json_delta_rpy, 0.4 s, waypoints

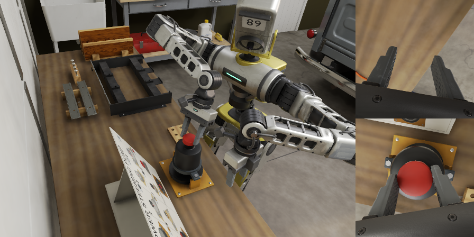R 397 71 190, 34 5 -94, 13 -99 0, 46. L 400 281 182, 0 0 -100, -100 3 0, 50. Base. Camera 913 547 828, -54 -57 -63, -76 65 6

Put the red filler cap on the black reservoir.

{"right": {"position": {"x": 0.3, "y": -0.4, "z": -1.6}, "rotation": {"roll": -0.4, "pitch": -0.1, "yaw": -2.0}, "grip": 0.52}, "left": {"position": {"x": 1.0, "y": -0.3, "z": 0.4}, "rotation": {"roll": 0.3, "pitch": 0.2, "yaw": 0.3}}, "base": {"forward": -0.5, "left": 0.0, "turn_left": 0.0}}
